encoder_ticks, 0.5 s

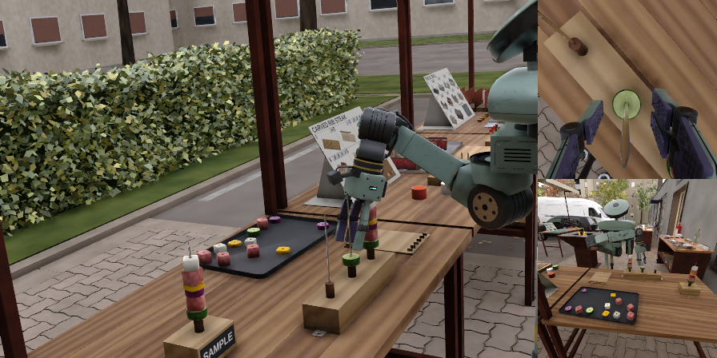R joints 24 111 -59 129 -70 91 63, 474 282 962, 19 22 -96, 75 -66 0, 52. Torso joints 560. Base. Camera -79 1475 1437, 52 -82 -24, -86 -51 -9
2323,3310,1372,3515,1256,3082,2767,52,560,0,0,2048

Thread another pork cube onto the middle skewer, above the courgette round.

2304,3383,1479,3326,1349,3203,2680,52,560,0,0,2048
